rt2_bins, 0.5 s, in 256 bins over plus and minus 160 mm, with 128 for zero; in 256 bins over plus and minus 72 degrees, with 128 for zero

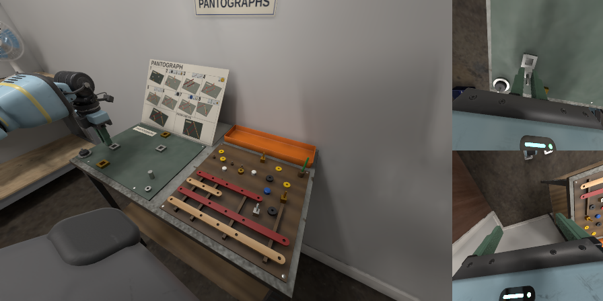R 384 -198 228, 0 0 -100, 0 100 0, 110. L 376 714 47, -1 -1 -100, 9 -100 0, 15. Base. Head 34 39. Camera 210 49 414, 64 44 -63, 56 -83 0

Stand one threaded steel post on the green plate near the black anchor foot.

0 128 128 128 128 128 128 0 131 129 126 128 128 128 255 128 128 128 128 128
